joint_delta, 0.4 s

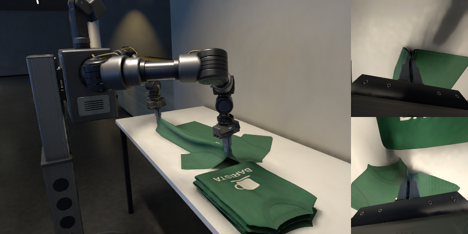R joints 96 38 -118 94 -62 -2 48, 562 -316 90, 11 1 -99, -99 -13 -11, 4. L joints 97 42 -118 115 -65 -11 78, 479 301 91, 11 1 -99, 98 13 11, 6. Torso joints 764. Base. Camera -78 -1207 555, 39 88 -28, 91 -42 -4

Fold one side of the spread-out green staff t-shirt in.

R517505508513491496515499 L527499497495495513492498 B500500500
